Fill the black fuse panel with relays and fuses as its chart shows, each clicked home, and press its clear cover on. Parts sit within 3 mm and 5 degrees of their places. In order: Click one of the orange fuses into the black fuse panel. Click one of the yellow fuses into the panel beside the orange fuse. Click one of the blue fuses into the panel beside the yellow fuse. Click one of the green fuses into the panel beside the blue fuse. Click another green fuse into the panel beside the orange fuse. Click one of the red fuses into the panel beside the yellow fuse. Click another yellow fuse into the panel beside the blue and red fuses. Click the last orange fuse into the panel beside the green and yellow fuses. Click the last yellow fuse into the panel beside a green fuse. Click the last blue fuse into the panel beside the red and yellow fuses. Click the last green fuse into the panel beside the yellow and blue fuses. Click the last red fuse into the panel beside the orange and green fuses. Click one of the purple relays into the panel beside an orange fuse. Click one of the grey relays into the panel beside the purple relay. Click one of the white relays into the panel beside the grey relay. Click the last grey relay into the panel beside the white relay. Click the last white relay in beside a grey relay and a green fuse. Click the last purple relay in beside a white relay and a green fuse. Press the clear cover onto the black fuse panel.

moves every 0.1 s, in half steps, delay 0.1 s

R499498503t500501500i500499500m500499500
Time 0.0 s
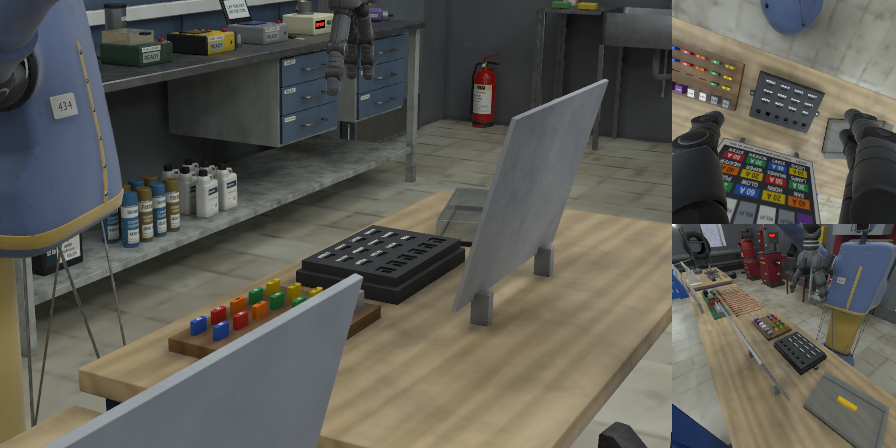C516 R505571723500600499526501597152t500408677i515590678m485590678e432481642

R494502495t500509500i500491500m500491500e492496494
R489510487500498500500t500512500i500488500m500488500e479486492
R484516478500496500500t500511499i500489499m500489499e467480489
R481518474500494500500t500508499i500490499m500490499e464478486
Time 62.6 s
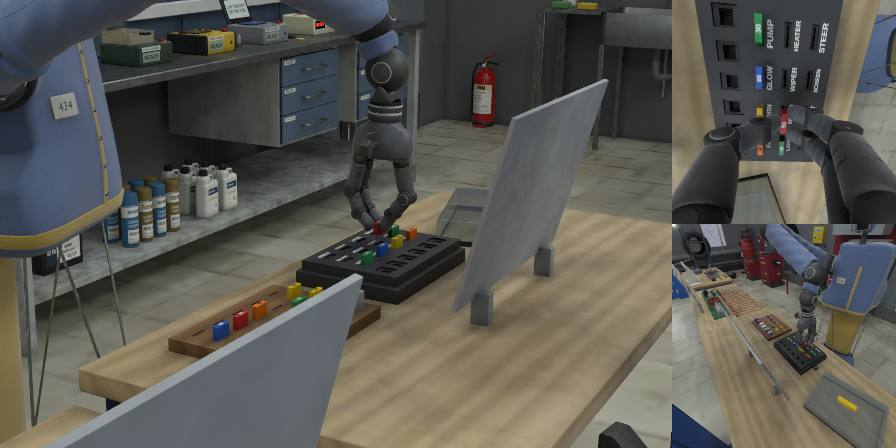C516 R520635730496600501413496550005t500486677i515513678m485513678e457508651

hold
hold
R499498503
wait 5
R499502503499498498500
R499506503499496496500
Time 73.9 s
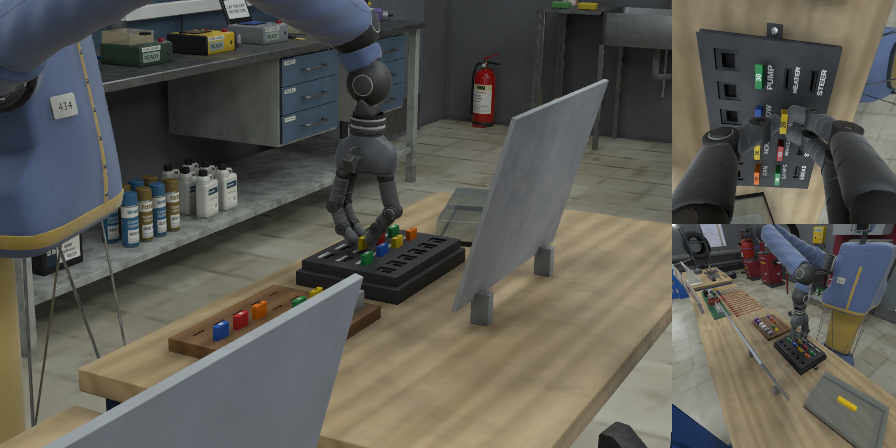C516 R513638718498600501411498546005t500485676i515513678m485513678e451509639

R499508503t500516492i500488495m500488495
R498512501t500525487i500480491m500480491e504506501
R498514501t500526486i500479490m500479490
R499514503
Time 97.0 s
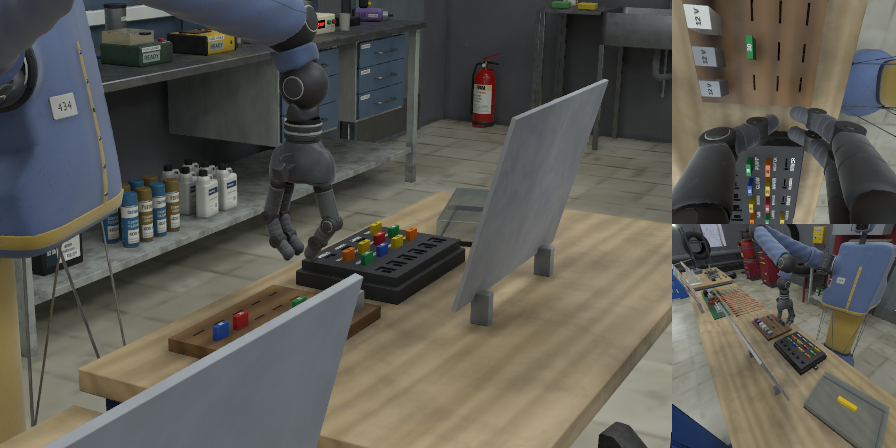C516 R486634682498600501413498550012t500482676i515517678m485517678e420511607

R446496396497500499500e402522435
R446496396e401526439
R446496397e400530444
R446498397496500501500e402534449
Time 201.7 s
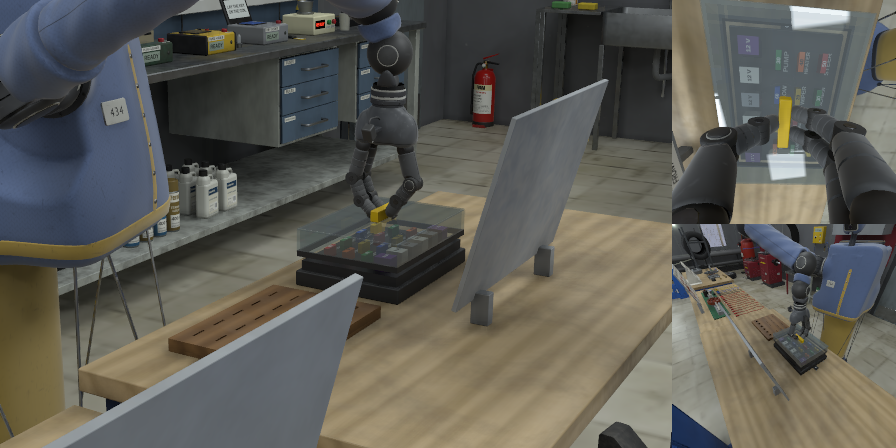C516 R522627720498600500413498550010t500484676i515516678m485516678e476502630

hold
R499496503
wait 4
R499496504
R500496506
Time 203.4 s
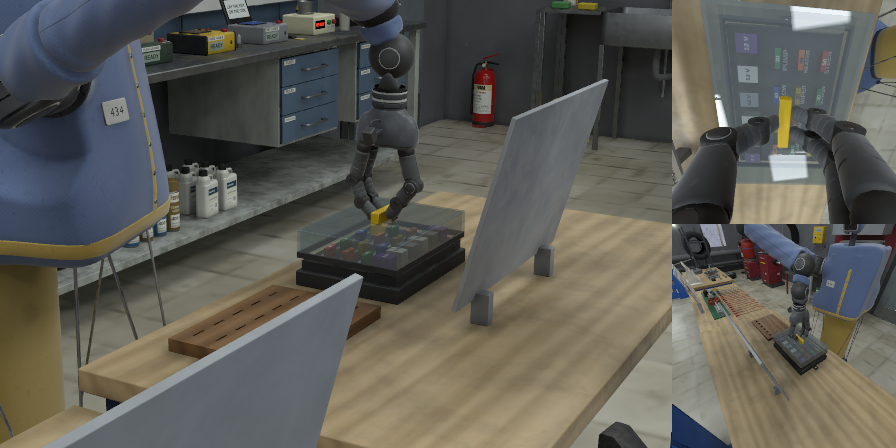C516 R522628721497600501414497551010t500484676i515516678m485516678e476503629

R499506503
R499508503
hold
hold
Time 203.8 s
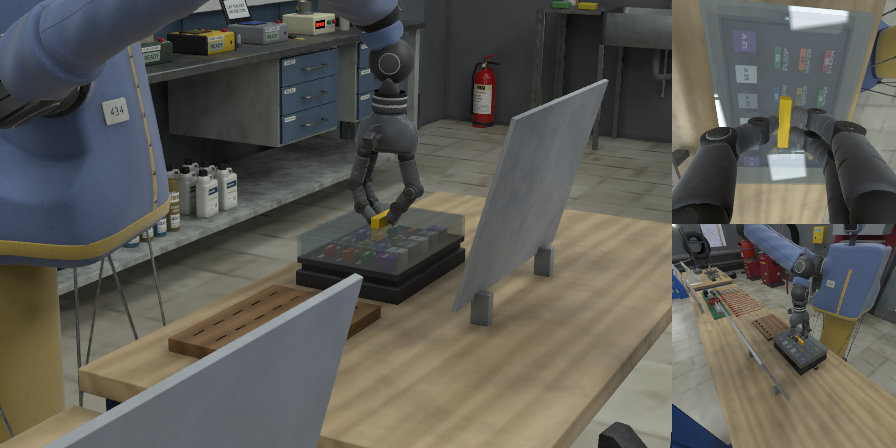C516 R522630721497600501414497550010t500484676i515516678m485516678e477504629

hold
hold
R499502503
R499508503
R499510503
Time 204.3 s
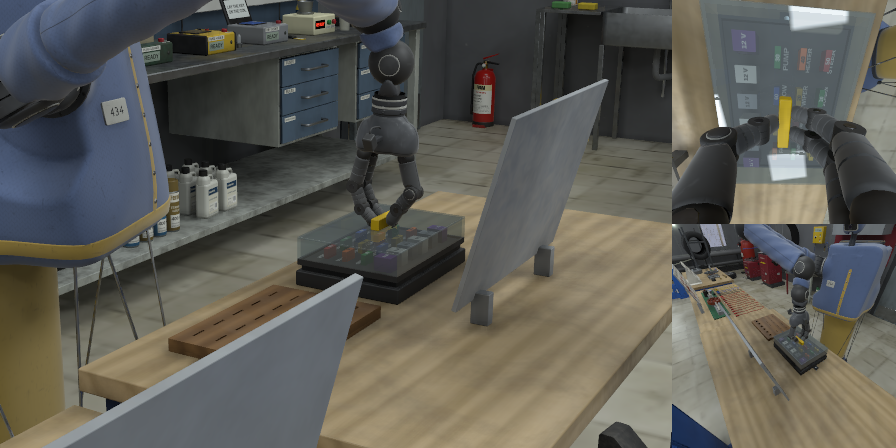C516 R522631721497600501414497550010t500484676i515516678m485516678e477505629

R499510503
R497510503
R496512501
R496516501
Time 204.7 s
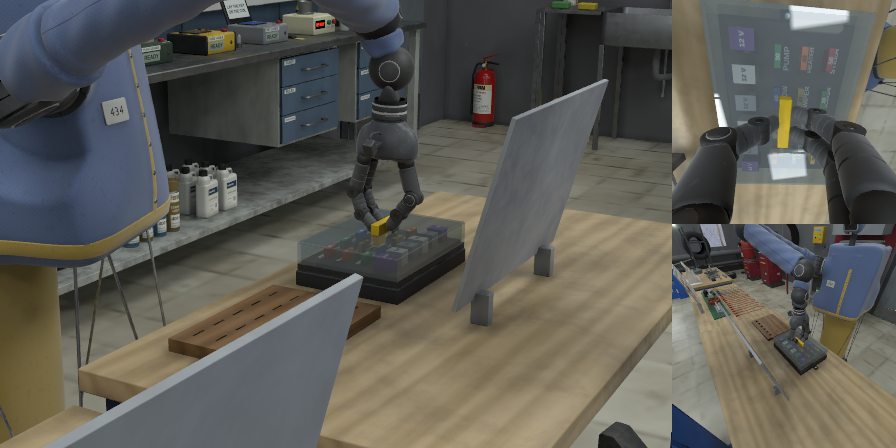C516 R522633721497600501414497550009t500484676i515516677m485516677e478506629

R496518501e506510505
R496516501
R496514501
R496508501
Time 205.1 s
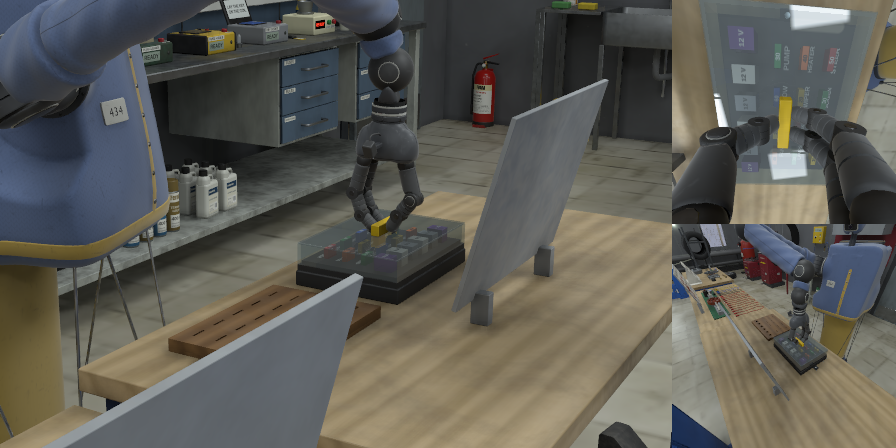C516 R522633721498600501414497550009t500484675i515516677m485516677e478506629

R496500501
R496496501
R496492501
hold
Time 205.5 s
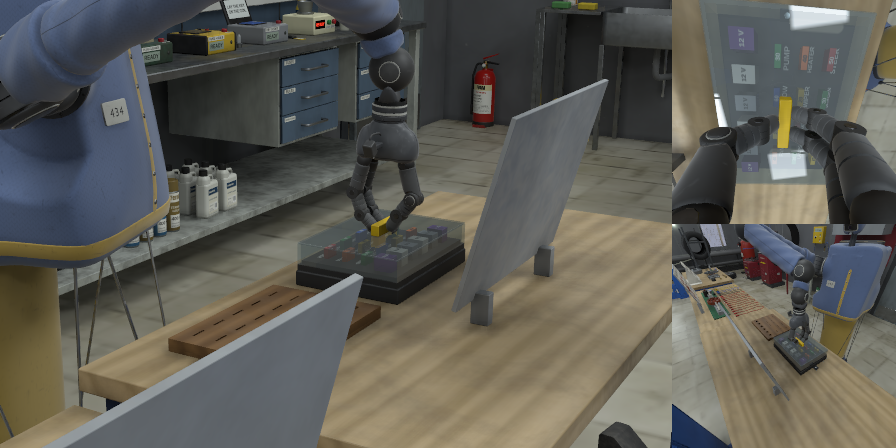C516 R522633721497600501414497550009t500484675i515516677m485516677e478506629

hold
R497494503t500514494i500489496m500489496
Rt500501500i500499500m500499500
Rt500499500i500501500m500501500
Rt500498500i500503500m500503500
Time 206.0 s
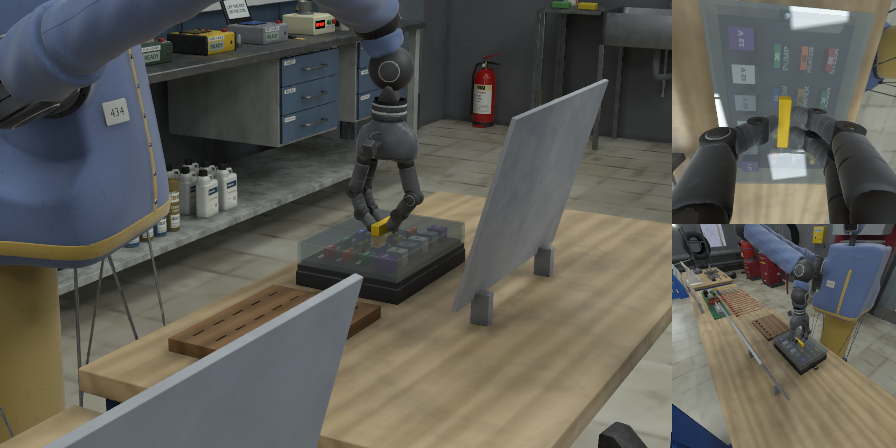C516 R522633721497600501414497550012t500482676i515517678m485517678e478506629

Rt500497499i500504499m500504499
Rt500493499i500508500m500508500
Rt500485500i500514500m500514500
Rt500488501
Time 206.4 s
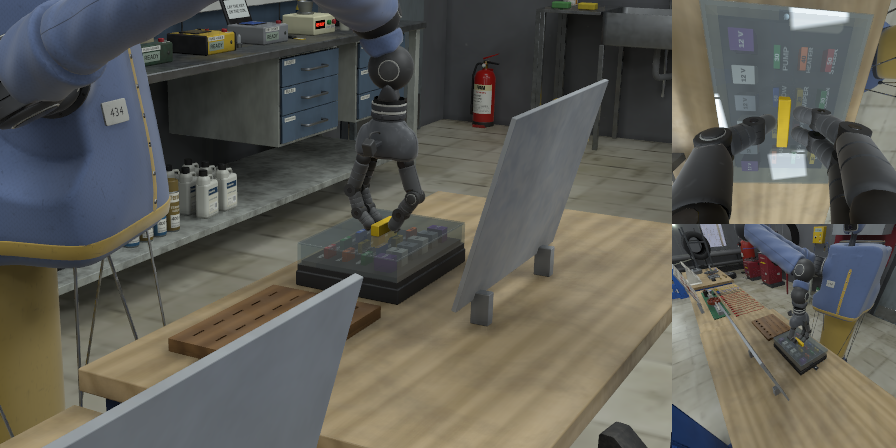C516 R522633721497600501414497550024t500476676i515523678m485523678e478506629

hold
hold
Rt500499500
hold
R499490503
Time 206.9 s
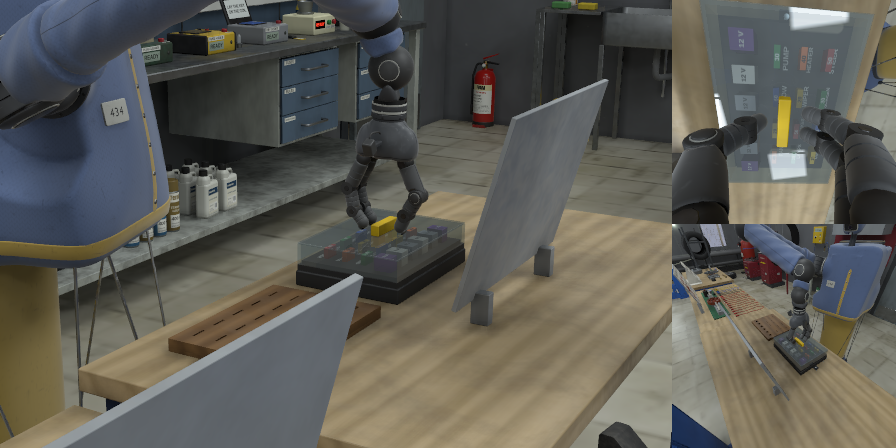C516 R522633721497600501414497550044t500466677i515533678m485533678e478506629

R499478503
R496456501
R494432500
R483416493e461452489
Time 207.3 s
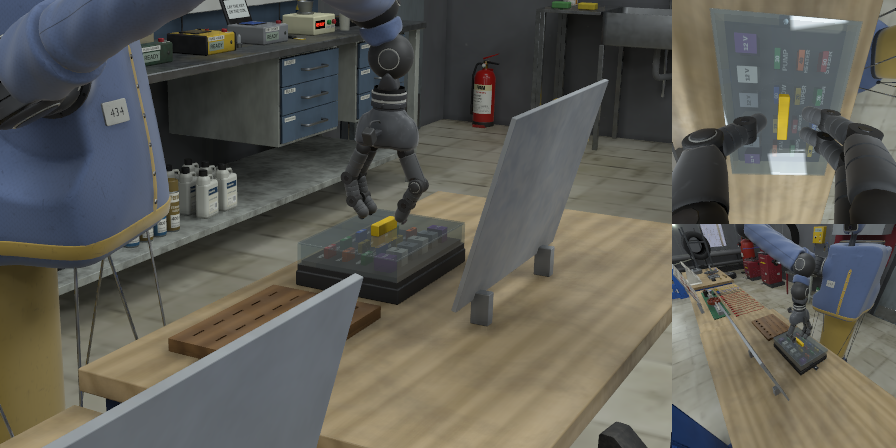C516 R521626721497600501414497550044t500466677i515533678m485533678e476503629

R463410482e447448477
R445412471e436454464
R433420462e429462453
R434432464
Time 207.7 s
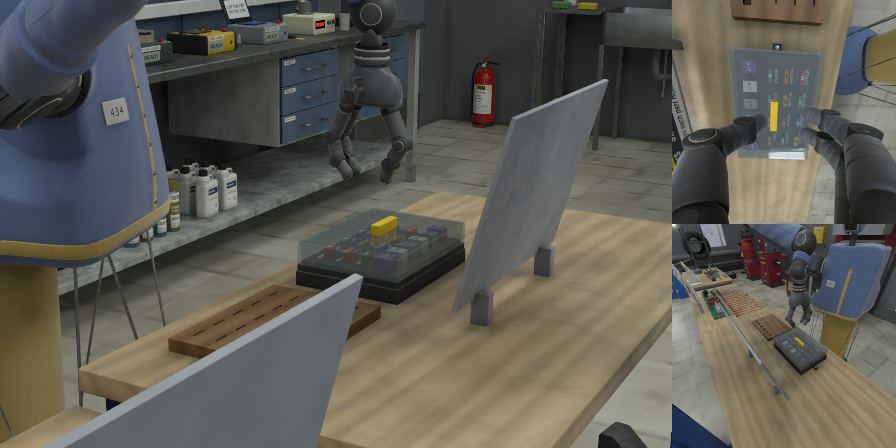C516 R513607715498600501414498551045t500466677i515533678m485533678e464492623

R442444468
R455458477
R469472487499498503500
R482484495
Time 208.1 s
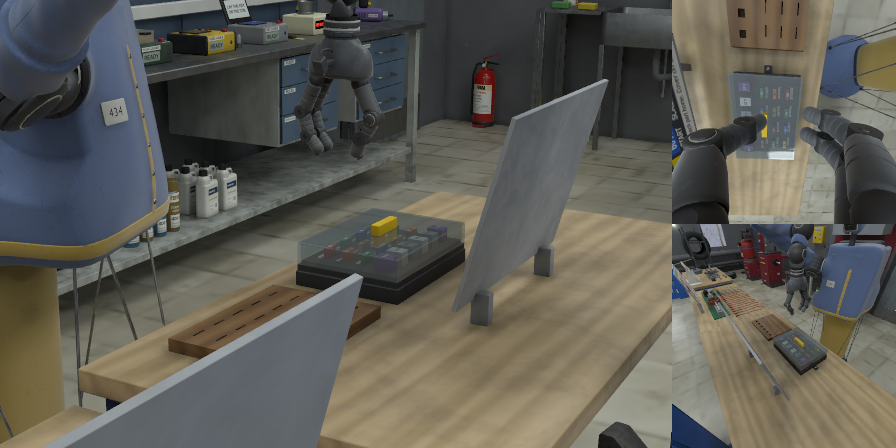C516 R501596709498600502414498550045t500466677i515533678m485533678e451486614

R493494498
hold
hold
hold
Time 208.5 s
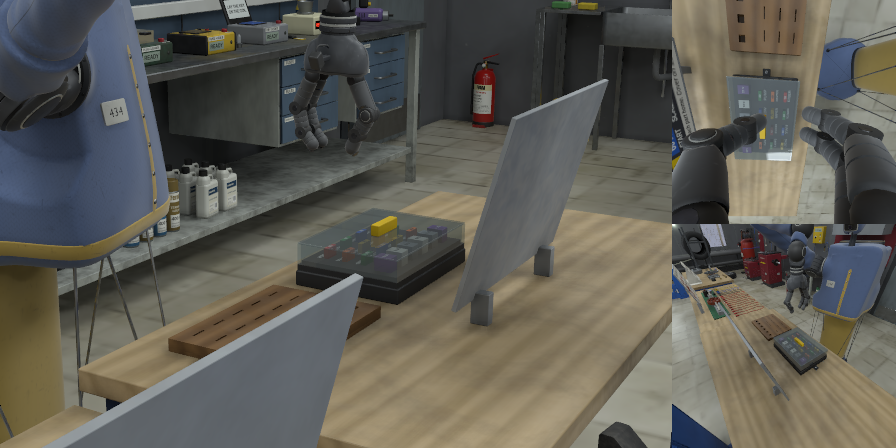C516 R500595708497600501413497550045t500466677i515533678m485533678e449486613

hold
hold
hold
hold
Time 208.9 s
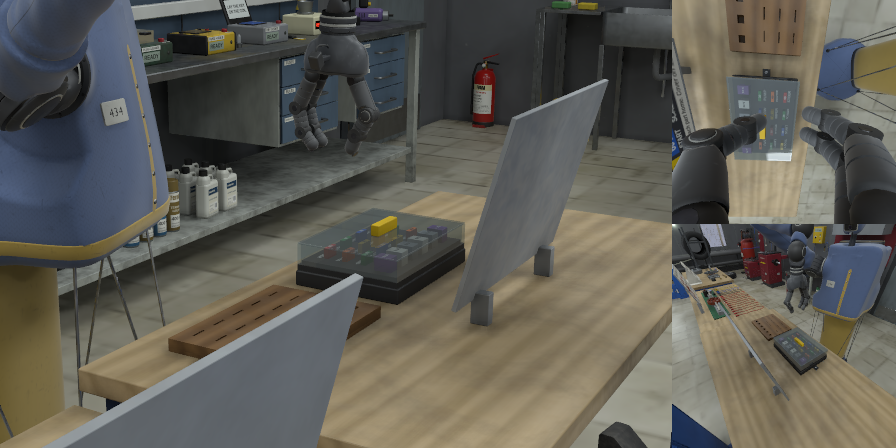C516 R500595708497600501413497550045t500466677i515533678m485533678e449486613

hold
hold
hold
hold
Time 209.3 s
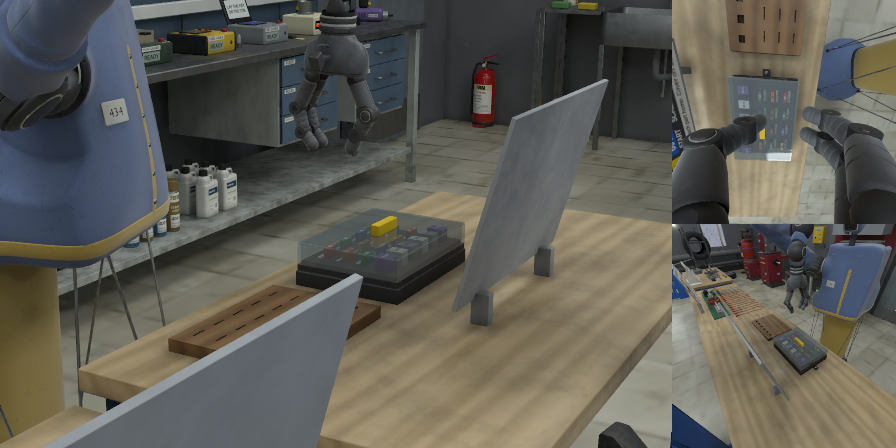C516 R500595708497600501413497550045t500466677i515533678m485533678e449486613

done
